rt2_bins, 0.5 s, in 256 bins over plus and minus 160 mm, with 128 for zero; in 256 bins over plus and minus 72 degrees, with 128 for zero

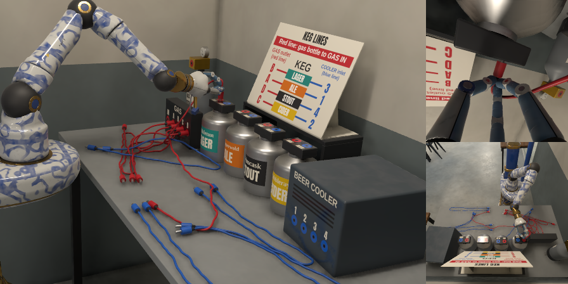R 732 40 1013, 94 26 -22, -21 95 22, 3, tips 0 -10 147, 1 6 147, -10 7 149. Base. Camera -203 -1610 1478, 46 82 -33, 88 -47 6

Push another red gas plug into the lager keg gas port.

0 128 128 121 128 128 128 255 128 128 128 128 128 128 128 128 128 128 128 128
